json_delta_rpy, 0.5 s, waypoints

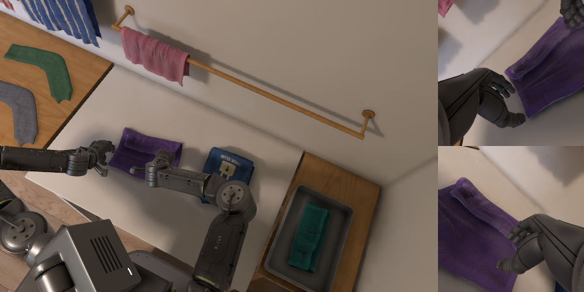R 474 133 850, -2 12 -99, 97 23 1, 39, tips 13 13 105, 18 65 105, 3 65 105, -11 66 102, -24 67 91. L 408 311 860, 3 0 -100, -99 -14 -3, 39, tips 12 -13 105, 18 -65 105, 3 -65 105, -11 -66 102, -23 -67 92. Base. Camera 118 -185 1999, 41 12 -90, 44 -90 8

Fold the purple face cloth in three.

{"right": {"position": {"x": -38.6, "y": -26.6, "z": -6.3}, "rotation": {"roll": -6.1, "pitch": -3.7, "yaw": -4.4}, "grip": 0.49, "thumb": {"thumb_x": 0.1, "thumb_y": -0.4, "thumb_z": 0.0}, "index": {"index_x": 0.0, "index_y": -0.4, "index_z": 0.0}, "middle": {"middle_x": 0.0, "middle_y": -0.1, "middle_z": 0.0}, "ring": {"ring_x": 0.1, "ring_y": -0.1, "ring_z": 0.5}, "little": {"little_x": 0.1, "little_y": -0.4, "little_z": -0.2}}, "left": {"position": {"x": -4.4, "y": -16.4, "z": -18.5}, "rotation": {"roll": 0.0, "pitch": -0.5, "yaw": 0.5}, "thumb": {"thumb_x": 0.1, "thumb_y": -0.6, "thumb_z": -0.3}, "index": {"index_x": 0.0, "index_y": 0.4, "index_z": -0.2}, "middle": {"middle_x": -0.2, "middle_y": -0.7, "middle_z": 0.0}, "ring": {"ring_x": 0.0, "ring_y": -0.2, "ring_z": 0.0}, "little": {"little_x": 0.0, "little_y": 0.4, "little_z": 0.0}}, "base": {"forward": -0.1, "left": 0.0, "turn_left": 0.0}}
